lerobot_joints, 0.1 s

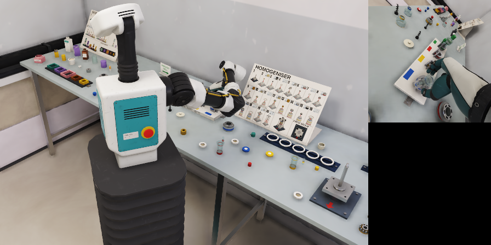R joints 24 56 67 82 -78 -57, 454 -557 74, 0 1 -100, 80 60 1, 47, tips 15 15 124, 23 78 126, 7 78 126, -10 41 61, -21 39 56. Torso joints 391. Base. Camera -1029 191 1017, 78 -30 -55, -35 -94 2
{"j1.pos": 23.6, "j2.pos": 56.1, "j3.pos": 67.2, "j4.pos": 81.5, "j5.pos": -77.9, "j6.pos": -56.7, "grip.pos": 49, "thumb_x.pos": 15.0, "thumb_y.pos": 15.5, "thumb_z.pos": 124.5, "index_x.pos": 23.3, "index_y.pos": 77.6, "index_z.pos": 125.5, "middle_x.pos": 6.8, "middle_y.pos": 78.1, "middle_z.pos": 125.6, "ring_x.pos": -10.1, "ring_y.pos": 40.7, "ring_z.pos": 61.3, "little_x.pos": -21.4, "little_y.pos": 39.2, "little_z.pos": 56.2, "t1.pos": 390.5, "forward.pos": 0.0, "left.pos": 0.0, "turn_left.pos": 0.0}

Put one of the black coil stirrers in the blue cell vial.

{"j1.pos": 23.7, "j2.pos": 57.9, "j3.pos": 73.5, "j4.pos": 82.0, "j5.pos": -79.4, "j6.pos": -50.5, "grip.pos": 50, "thumb_x.pos": 15.1, "thumb_y.pos": 15.4, "thumb_z.pos": 124.5, "index_x.pos": 23.1, "index_y.pos": 77.7, "index_z.pos": 125.4, "middle_x.pos": 6.7, "middle_y.pos": 78.6, "middle_z.pos": 125.5, "ring_x.pos": -10.1, "ring_y.pos": 40.4, "ring_z.pos": 65.4, "little_x.pos": -21.5, "little_y.pos": 38.9, "little_z.pos": 59.4, "t1.pos": 390.6, "forward.pos": 0.0, "left.pos": 0.0, "turn_left.pos": 0.0}
